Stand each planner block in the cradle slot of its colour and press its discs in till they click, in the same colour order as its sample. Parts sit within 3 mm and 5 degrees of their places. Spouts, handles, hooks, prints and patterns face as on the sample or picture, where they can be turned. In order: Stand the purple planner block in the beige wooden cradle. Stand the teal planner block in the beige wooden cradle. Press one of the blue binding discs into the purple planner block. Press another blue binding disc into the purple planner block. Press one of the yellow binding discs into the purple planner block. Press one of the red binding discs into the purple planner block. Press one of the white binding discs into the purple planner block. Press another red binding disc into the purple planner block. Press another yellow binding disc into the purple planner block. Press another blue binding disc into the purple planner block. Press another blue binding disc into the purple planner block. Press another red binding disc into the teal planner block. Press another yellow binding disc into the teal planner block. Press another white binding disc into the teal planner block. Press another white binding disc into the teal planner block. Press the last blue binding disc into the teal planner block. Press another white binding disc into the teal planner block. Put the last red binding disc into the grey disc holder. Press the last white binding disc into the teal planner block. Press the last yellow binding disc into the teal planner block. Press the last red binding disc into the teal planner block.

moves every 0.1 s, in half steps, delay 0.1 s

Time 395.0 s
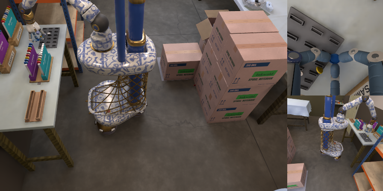C554 R324780569500600495401499483017t500482632i514508632m486508632e384663562

R511498488480486502500
R514500487480484502500
R514500487480484502500
R512500486480484502500
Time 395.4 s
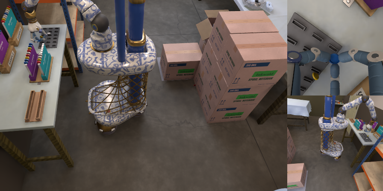C554 R326779566499598482404494473017t500482632i514508632m486508631e387663569

R512500486480486502500
R512500486480486502500
R512498486480484502500
R511500488480484502500
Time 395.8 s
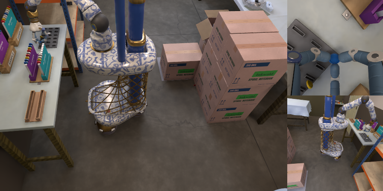C554 R329779563500595468408488464017t500482632i514508632m486508631e389665576

R513500489480484502500
R511498488480484502500
R511498488480486502500
R512498491480486502500
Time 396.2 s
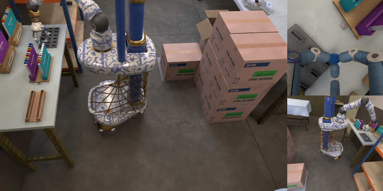C554 R331779560503590456413481455017t500482632i514508632m486508631e391668583

R512496491480484502500
R512494491481486501500t500503498i498497498m501498499
R512494491481488501500
R513492489479492500500
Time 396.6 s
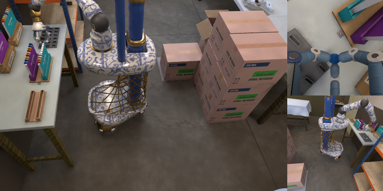C554 R334778558507583445418473450018t500482632i514507632m486507631e392673589

R514490492476498498500
R514488492474500497500
R516488493474500497500
R516486493476500498500
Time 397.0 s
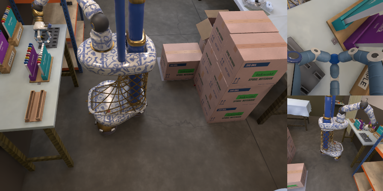C554 R337775556509573432419466453018t500482632i515507631m485507632e394677594

R515484495476500498500i497499499
R514482496475500495500
R514482496475500495500
R514482496474500497500
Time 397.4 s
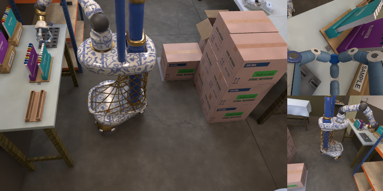C554 R340771554510560420418460459018t500482632i514507632m485507632e396682600

R515482495474500497500
R513482494476500498500
R511482493477500496500
R511480493476500493500
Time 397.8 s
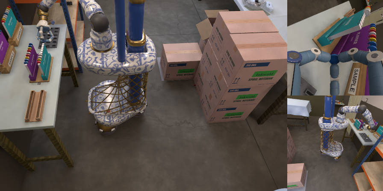C554 R343767553511545411417455467018t500482632i514507632m485507632e399687604

R510476490477500492500
R510474487478500490500
R510470487477500487500
R510468487478500485500
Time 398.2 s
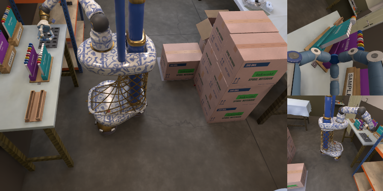C554 R345762550513529405414456474018t500482632i514507632m485507632e400691606

R509468484480500486500
R508470482480500486500
R507472483480500486500
R507476483479502488500
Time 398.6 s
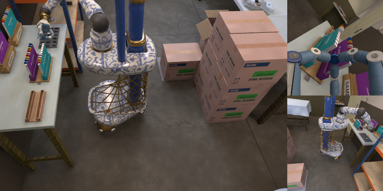C554 R347755547515514402410462480018t500482632i514507632m485507632e400694607

R506480481481502489500
R507484476486500492500
R505486471491500495500e502502501
R506492465e502500501
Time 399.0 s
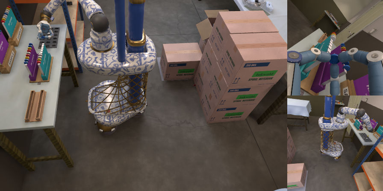C554 R348751542515501401407466485018t500482632i514507632m485507632e400696608

R506498462
R506502462
R505504464i497500498m503498498
R503510474
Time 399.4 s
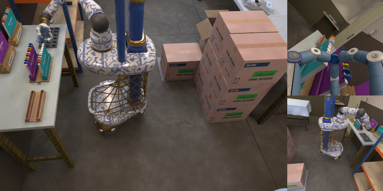C554 R349750535515500401407466486018t500482632i514507632m485507632e400696608

R502516485
R501512494t500501500i499500500m502499499
hold
Rm503499499
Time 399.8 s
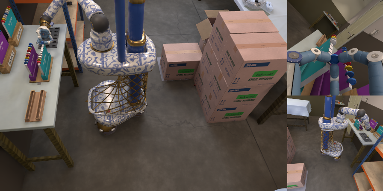C554 R350753532515500401407466486018t500482632i514508632m485507632e399697607

Rt500502499i497499499m504498499
hold
hold
hold
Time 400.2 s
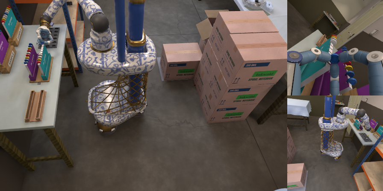C554 R350753532515500401407466486017t500482632i514508632m485507633e399697607

R500500500501500503500
hold
R500500500499500502500
R500500500499500502500
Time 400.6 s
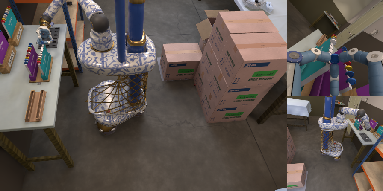C554 R350753532515501401407465486017t500482632i514508632m485507633e399697607

R500500500498500503500
hold
R500500500501500503500
R500500500501500503500
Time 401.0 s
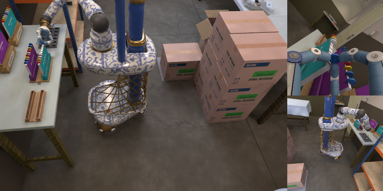C554 R350753532515500401408463486017t500482632i514508632m485507633e399698608

hold
R502500501499502502500
hold
R500500500501500503500
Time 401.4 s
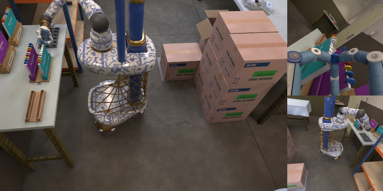C554 R350753532514500401408462487017t500482632i514508632m485507633e399698608

R498500499500500504500t500501500m504499497
hold
R502500501499500502500
R500500500499500502500
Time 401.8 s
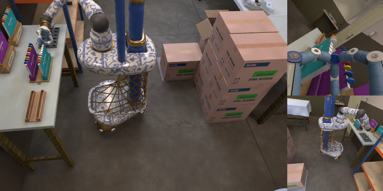C554 R350753532514500401409460487017t500482632i514508633m486507632e399698608

R500500500501500503500
R500498500501500503500
hold
R500500500499500502500
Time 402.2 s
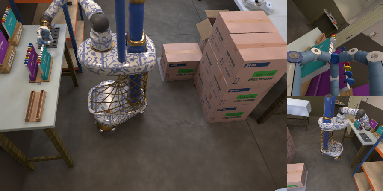C554 R350753532514501401410458487017t500482632i514508633m486507632e400698608

R500500500498500503500
hold
R500500500501502503500
R501500498501502503500
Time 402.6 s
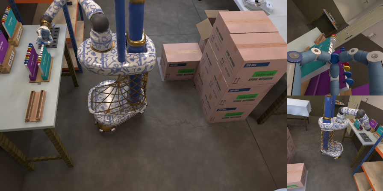C554 R350753532514500401411457487017t500482632i514508633m486507632e400698608

hold
R500500500499500502500
Rm503500498
R499500502501500503500
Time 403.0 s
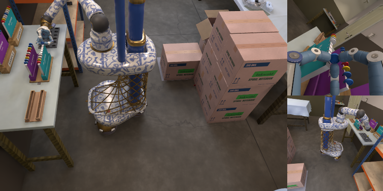C554 R350753532513500401411455488017t500482632i514508633m486507632e400698609

R500500500501500503500i497498498
R500500500500500504500m503499499
Rt500502499i496498497
R500502500
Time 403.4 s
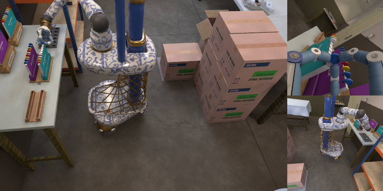C554 R350753532513501401412453488017t500482633i514507633m486507632e400698609

R500506500
R500510500
R500510500
R500510500
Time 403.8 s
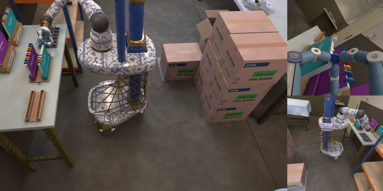C554 R350754532513501401412453488017t500482633i514508632m486507632e400699609

hold
hold
hold
R500502500t500501499i498499499m502500499
Rt500501500i499500500m501500500
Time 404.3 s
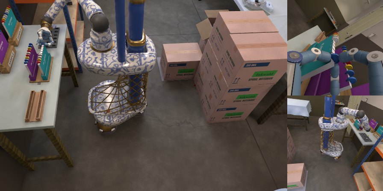C554 R350755532513501401412453488017t500482633i514508632m486508632e400700609

Rt500499500i501500500m499500500
Rt500498500i501501499m498501500
Rt500496500i502501499m497501500
Rt500498500
